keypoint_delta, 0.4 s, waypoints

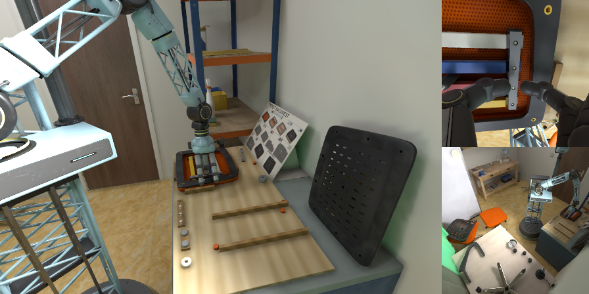R -99 532 871, 2 99 -12, 19 -12 -98, 13, tips 0 -19 158, 30 125 157, 0 18 160, -30 125 157. Base. Camera 588, -2 43 90, 100 5 0

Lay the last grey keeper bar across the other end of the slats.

R524488522477501506515501498t500494500i500499501m500505500r500500500 B500500500
